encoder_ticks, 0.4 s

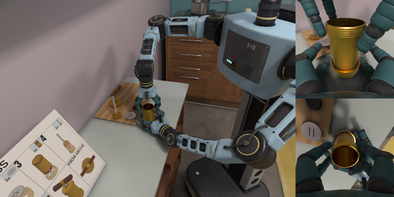R joints 88 50 -103 110 83 -76 -97, 437 -184 86, 0 1 -100, -93 38 0, 54, tips 18 -35 131, 19 35 131, -19 35 131, -19 -35 131. L joints 50 13 -97 71 18 19 124, 438 -182 31, 17 -97 -18, -98 -18 0, 95, tips 19 55 131, 19 -56 131, -19 -38 134, -19 40 133. Torso joints 708. Base. Camera 672 512 694, -26 -76 -60, -93 36 -6
3045,2620,876,3302,2995,1182,945,54,18,-35,131,19,35,131,-19,35,131,-19,-35,131,2615,2197,945,2851,2248,2266,3457,95,19,55,131,19,-56,131,-19,-38,134,-19,40,133,708,0,0,2048

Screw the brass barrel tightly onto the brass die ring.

3051,2619,870,3303,2997,1183,780,54,18,-35,131,19,35,131,-19,36,131,-19,-35,131,2615,2199,946,2854,2248,2264,3457,95,19,56,131,19,-56,131,-19,-18,131,-19,19,131,707,0,0,2048
